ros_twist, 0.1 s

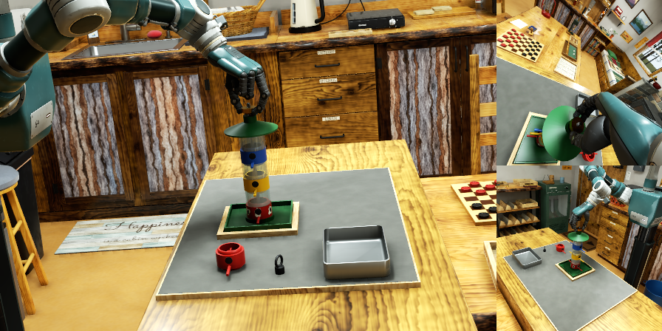R 580 -19 274, -1 0 -100, 95 -31 -1, 23, tips 15 29 124, 24 68 125, 6 66 125, -10 40 60, -21 40 54. Base. Camera 791 -1610 644, -13 95 -30, 99 11 -10

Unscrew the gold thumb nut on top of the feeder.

twist: {linear: {x: -0.002, y: -0.002, z: 0.003}, angular: {x: -0.07, y: -0.01, z: 1.83}}
gripper: {position: 0.008}
thumb: {thumb_x: 0.000, thumb_y: 0.000, thumb_z: 0.000}
index: {index_x: -0.006, index_y: -0.013, index_z: -0.006}
middle: {middle_x: 0.000, middle_y: 0.000, middle_z: 0.000}
ring: {ring_x: 0.001, ring_y: 0.008, ring_z: -0.016}
little: {little_x: 0.000, little_y: 0.000, little_z: 0.000}
cmd_vel: {linear: {x: 0.000, y: 0.000}, angular: {z: 0.00}}
